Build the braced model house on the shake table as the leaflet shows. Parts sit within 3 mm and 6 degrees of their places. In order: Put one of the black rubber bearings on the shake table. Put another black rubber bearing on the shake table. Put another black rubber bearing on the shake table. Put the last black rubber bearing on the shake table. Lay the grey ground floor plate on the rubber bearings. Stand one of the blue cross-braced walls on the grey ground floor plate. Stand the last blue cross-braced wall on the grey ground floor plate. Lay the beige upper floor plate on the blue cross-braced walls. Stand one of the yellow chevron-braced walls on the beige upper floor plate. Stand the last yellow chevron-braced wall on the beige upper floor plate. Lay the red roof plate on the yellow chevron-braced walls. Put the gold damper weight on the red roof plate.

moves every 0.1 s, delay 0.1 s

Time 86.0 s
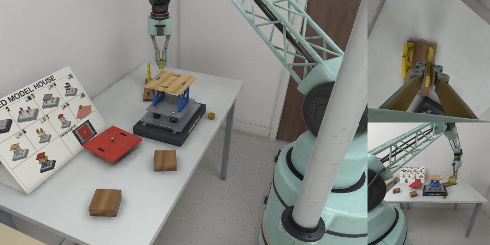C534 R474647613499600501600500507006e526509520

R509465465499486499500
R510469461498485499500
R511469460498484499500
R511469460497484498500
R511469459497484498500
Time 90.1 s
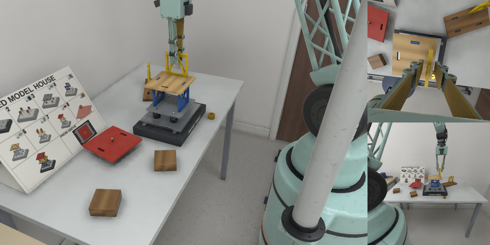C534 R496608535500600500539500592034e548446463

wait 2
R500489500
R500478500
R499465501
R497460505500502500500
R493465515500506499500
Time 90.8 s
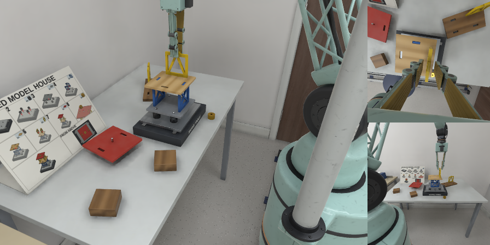C534 R495599535499600500539500592034e551443458

R487476527499510499500
R481493538499515500500
R479504542500517500500
R478515544500517500500
R478523544501517500500
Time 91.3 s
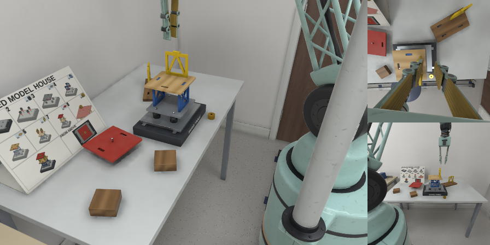C534 R488588550500600500558500581034e548448465

R480528542501517501500
R480531540502516501500
R481532540502516501500
R480531540502516501500
R480532540503516501500
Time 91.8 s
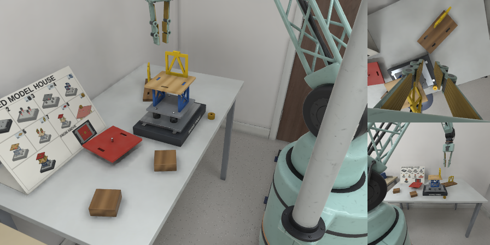C534 R476602572501600498580500559034e535466486

R480532540503516501500
R480532539502516501500
R481532540502515501500
R481532540503515501500
R481532539503516502500
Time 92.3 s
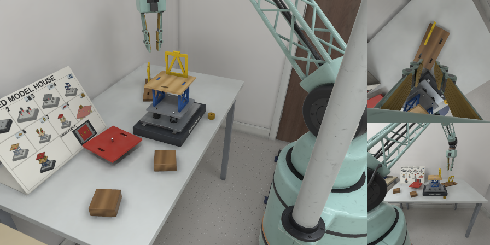C534 R465619594502600498594499533034e525490505

R481534537503515502500
R484535534502513501500
R488532524502509501500
R494528515503506501500
R497518507
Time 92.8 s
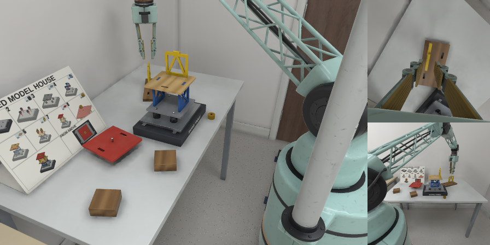C534 R457634611501600498600499509034e517517519

R498511503502501502500
R500506501
hold
hold
hold
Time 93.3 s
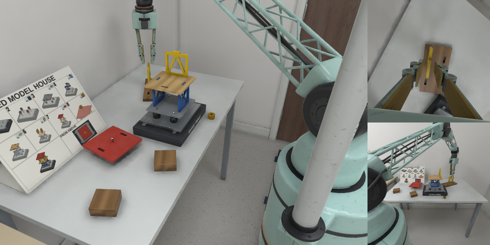C534 R455641614500600500600500505034e516519520

R501507500
R501515499
R501520500
R501521500
R500519500
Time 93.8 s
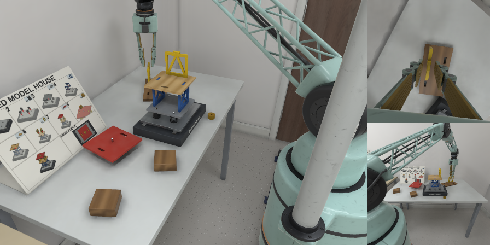C534 R456647614500600500600500505034e516521521

R499516500
R500510500
R500506500
R500503500
hold
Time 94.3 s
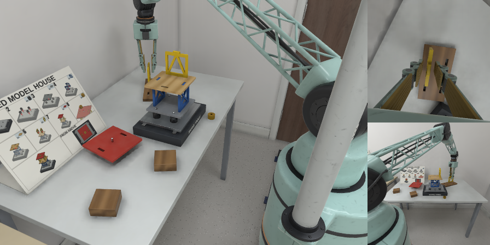C534 R456654614500600500600500505034e515525522

hold
R500499500500500500466
R500500500
hold
hold
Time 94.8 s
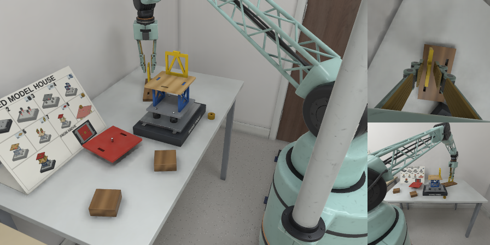C534 R456654614500600500600500505030e515525522

hold
hold
hold
hold
R500489499
R501477498
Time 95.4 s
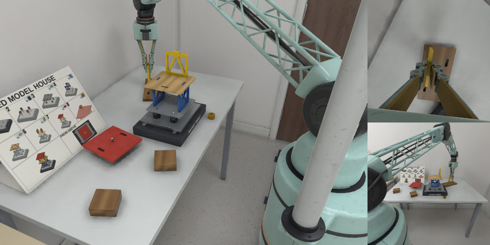C534 R456655614500600500600500505006e515525522

R502464492500498500500
R504458485500495499500
R506455476499493499500
R508457470499491499500
R509459467498490499500
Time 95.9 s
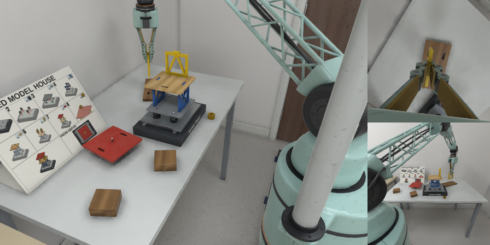C534 R457636607499600502599501512006e519508514

R509458465498490499500
R509459465498490499500
R509460465498489498500
R509459465497489498500
R509459465497490498500
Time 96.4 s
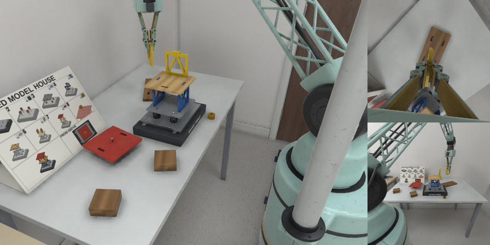C534 R463613589499600503595500531006e526482498

R509459466498490499500
R508460466498489499500
R509460465498489499500
R509460465498490498500
R509460465497490498500
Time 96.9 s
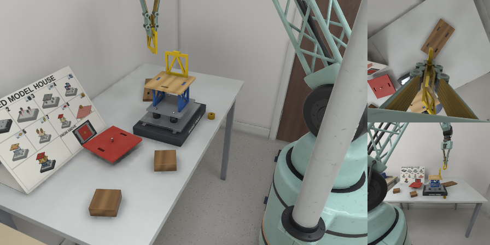C534 R468591570499600502587500550006e534462480

R509462464497489499500
R510468460498487499500
R512475454498486499500
R512488451498486498500
R513500450498485498500
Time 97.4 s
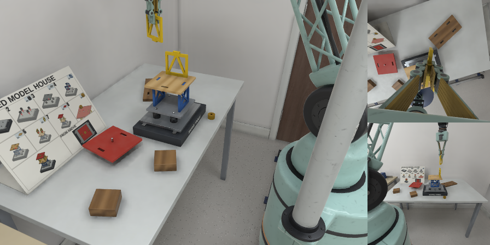C534 R473573548499600502573499568006e544447460

R512515453498485499500
R512526456498487499500
R510533459498488499500
R509535462498488499500
R509536465498489500500
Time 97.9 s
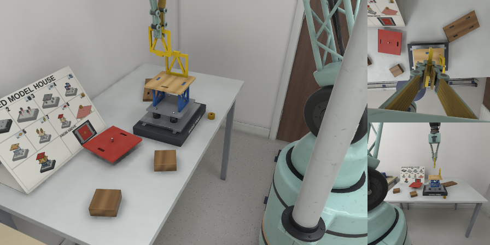C534 R480582523500600502553499585006e550439446

R508536469498491500500
R506532479499494500500
R504527488499496500500
R502518494
R500510498
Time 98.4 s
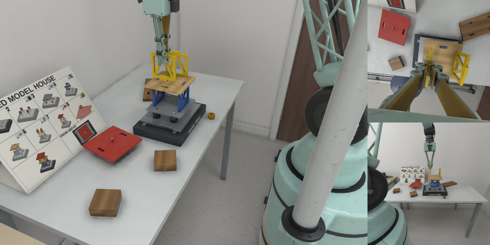C534 R484601509500600501539499592006e547439445

hold
R500501500
hold
hold
hold
R500502500
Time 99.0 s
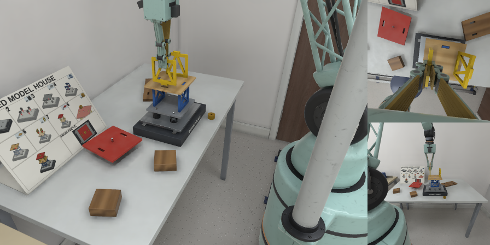C534 R484603508500600500539500592006e546440446

R500505500
R500505500
R500505500
R500504500
R500505500
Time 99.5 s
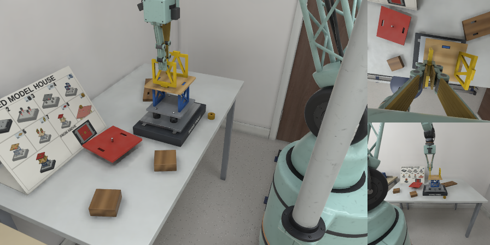C534 R484606508500600500539500592006e545441447

R500504500
R500504500
R500502500
hold
hold
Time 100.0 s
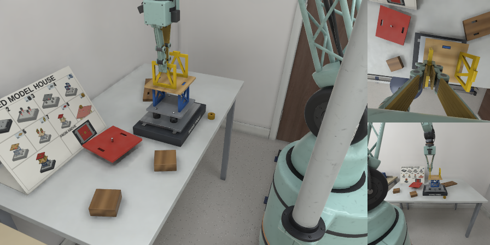C534 R484608508500600500539500592006e544441448

hold
hold
hold
R500501500500500500527
hold
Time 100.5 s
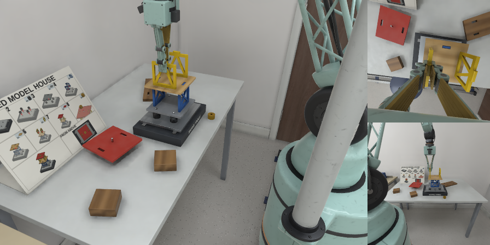C534 R484608508500600500539500592006e544441448

hold
hold
hold
hold
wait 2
R500489500
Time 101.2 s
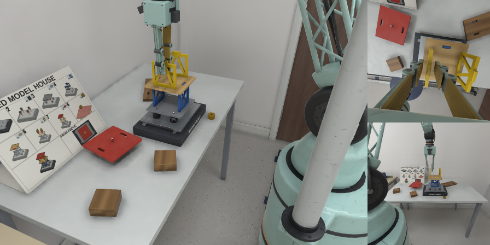C534 R484608508500600500539500592034e544441448

R500477500
R499464498
R494459496500500500540
R484465488500502500540
R473478479499503499540
